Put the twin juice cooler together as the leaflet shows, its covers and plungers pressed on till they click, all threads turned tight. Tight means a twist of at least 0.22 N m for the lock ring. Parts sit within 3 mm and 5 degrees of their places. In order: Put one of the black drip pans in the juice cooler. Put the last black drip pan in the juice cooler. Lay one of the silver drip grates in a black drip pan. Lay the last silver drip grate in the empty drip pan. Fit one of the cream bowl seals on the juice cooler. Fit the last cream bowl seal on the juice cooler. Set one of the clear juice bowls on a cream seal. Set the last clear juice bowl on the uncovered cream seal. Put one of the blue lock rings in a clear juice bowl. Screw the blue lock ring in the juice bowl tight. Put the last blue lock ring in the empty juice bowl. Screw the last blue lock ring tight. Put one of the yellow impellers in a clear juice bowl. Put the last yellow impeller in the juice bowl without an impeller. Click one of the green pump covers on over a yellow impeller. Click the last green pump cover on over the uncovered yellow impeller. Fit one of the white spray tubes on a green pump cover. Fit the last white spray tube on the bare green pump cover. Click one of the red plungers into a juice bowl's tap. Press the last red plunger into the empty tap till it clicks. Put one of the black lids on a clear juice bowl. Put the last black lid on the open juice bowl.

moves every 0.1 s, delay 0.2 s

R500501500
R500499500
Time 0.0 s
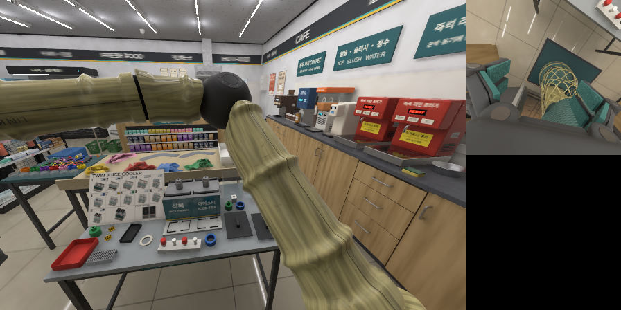C522 R387564285499600500594501533112e495503339 E480523

R500495500e500494500
R500488500e500487500
R500483499e500481500
R500479499e500479500
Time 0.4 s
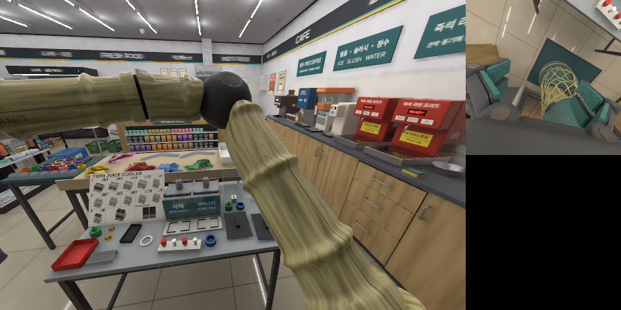C522 R387564285499600499594501533112e495504339 E480523

R500474500e500477499
R500475500e501477499
R500478500e500479500
R500480500e500480500
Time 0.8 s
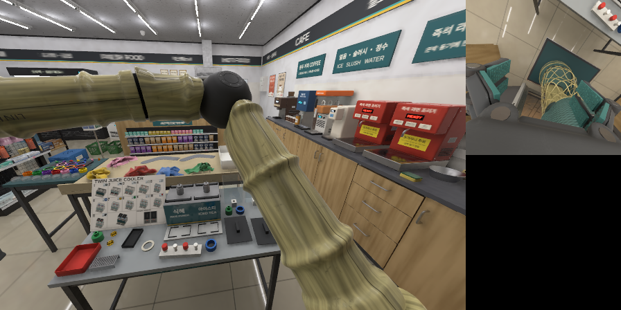C522 R387562285499600500594501533112e495504339 E480523

R500482500e500480500
R500482500e500480500
R500481500e500480500
R500482500e500481500
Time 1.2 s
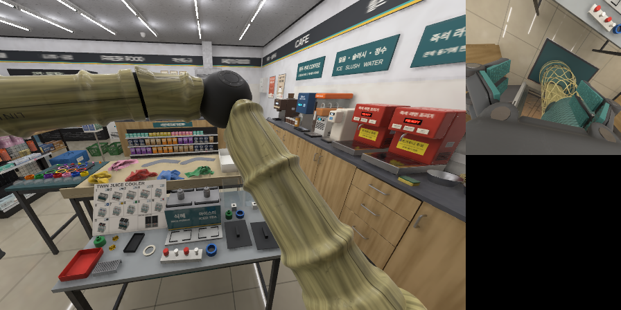C522 R387562285499600500594501533112e495504339 E480523

R500482499e500481500
R500481499e500481500
R500482500e500481500
R500482500e500481501
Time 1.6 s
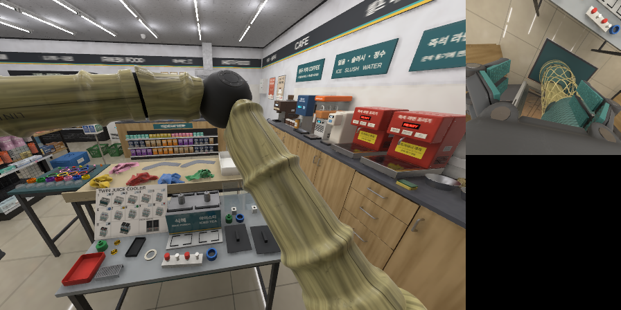C522 R387562285499600499594501533112e495504339 E480523

R500481500e500480501
R500481500e500479500
R500483500e500480500
R500488500e499483501
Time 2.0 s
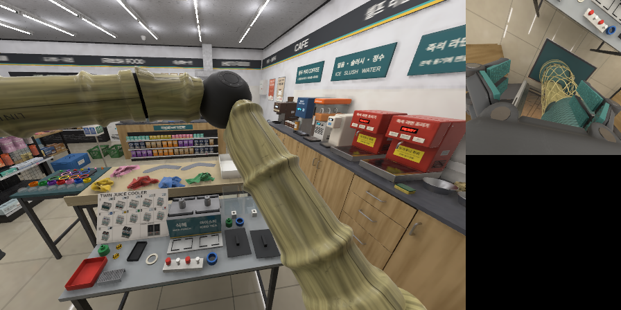C522 R387562285499600499594501533112e495504339 E480523

R500494500
hold
hold
hold
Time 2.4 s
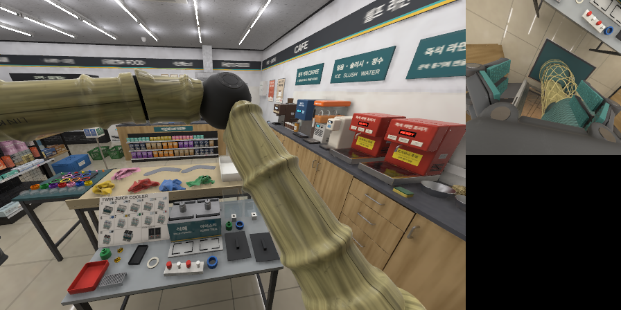C522 R387564285499600500594501533112e495503340 E480523

hold
hold
E507511
E525536
E546567
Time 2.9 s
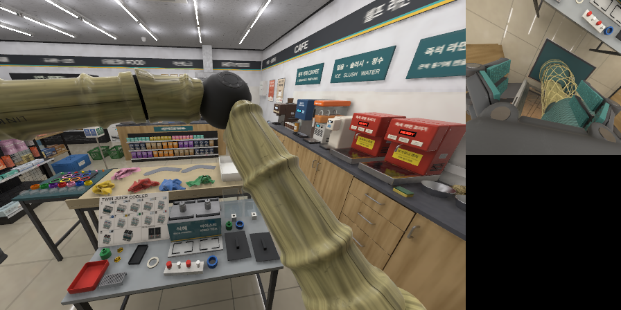C522 R387564285499600500594501533112e495503339 E480523

E562590
E564593
E550573
hold
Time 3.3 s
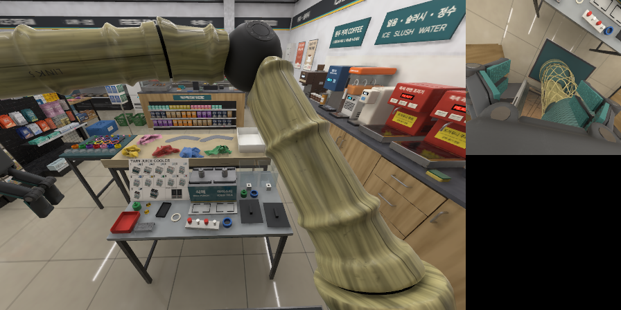C535 R397559304499600500598501518112e512498341 E489536

R500501499
hold
hold
hold
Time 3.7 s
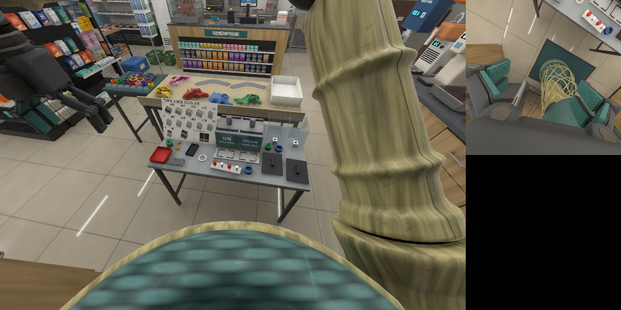C549 R411554323499600500600501501112e531494340 E499550

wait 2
B500500503
B500500514
B500500530
B500500545
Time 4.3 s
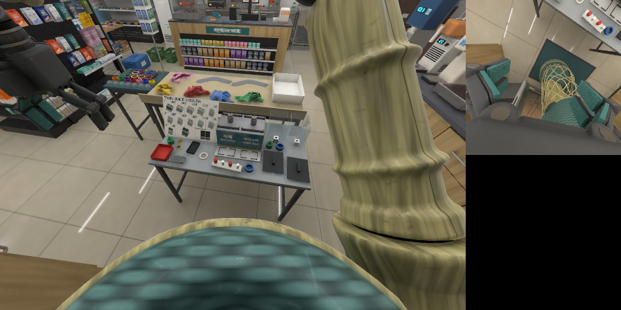C549 R411554323499600500600501501112e531493340 E499550

R497501499 B500500556
B500500564
B500500568
B500500567
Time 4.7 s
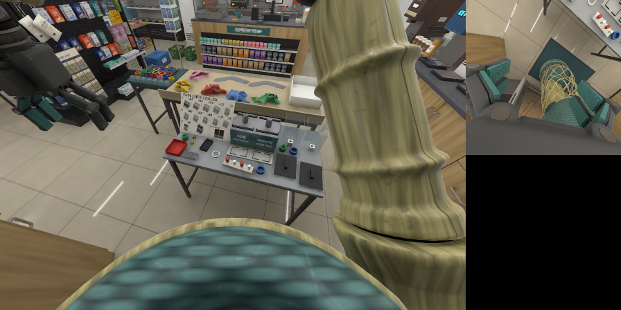C549 R411554323499600500600501501112e531494340 E499550

B500500562
B500500553
B500500540
B500500524
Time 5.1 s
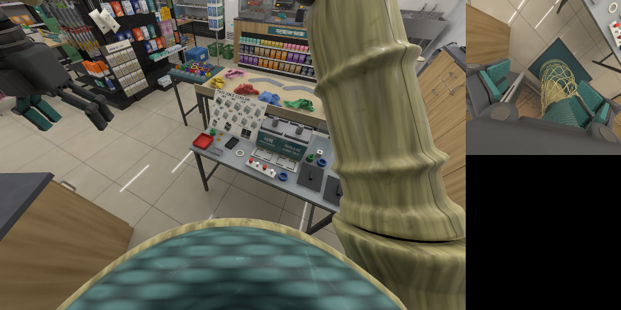C549 R411554323499600500600501501112e531493340 E499550

R502500500 B501500509
R503500501 B508500501
B518500499
B529500499
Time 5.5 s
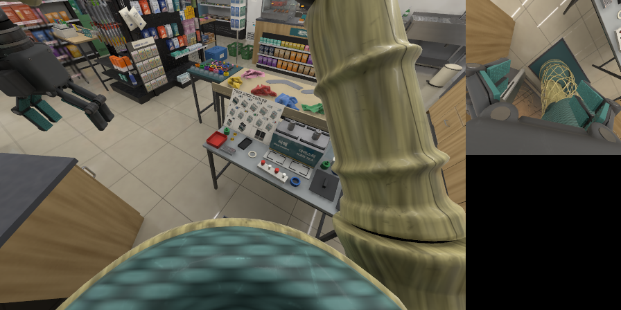C549 R411554323499600500600501501112e531493340 E499550

B540500499
R499502502 B548500499
B554500500
B559500500
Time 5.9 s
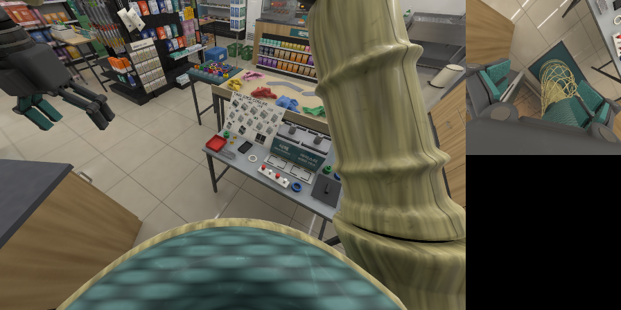C549 R412554323499600500600501501112e532493340 E499550

B562500500
B561500500
B559500500
B554500500
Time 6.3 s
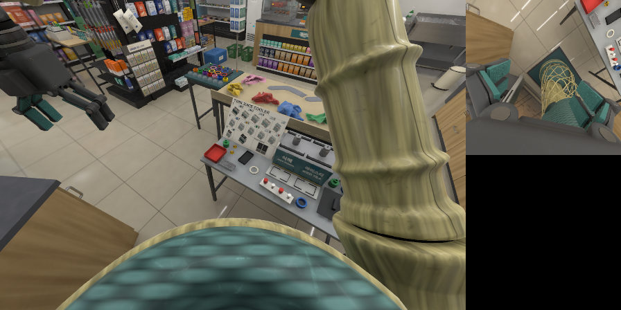C549 R411554323499600500600501501112e531493340 E499550

B547500500
B538500500
B529500500
B518500500
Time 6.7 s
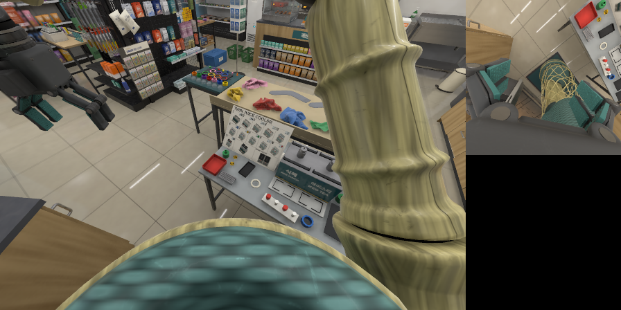C550 R411554323499600500600501501112e531493339 E499550

B506500498
B500500486
B499500468
R502500501 B500500453
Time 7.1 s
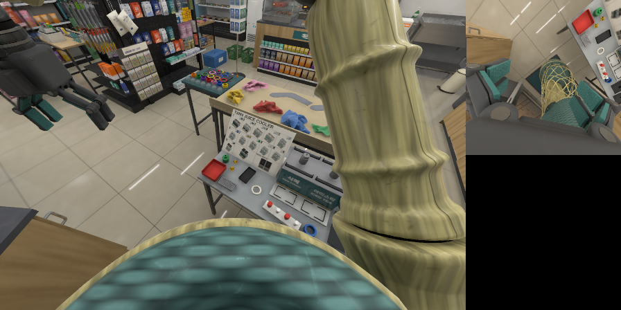C550 R411554323499600499600501501112e531493339 E499550

B500500444
B500500444
R500500498 B499500452
B499500466
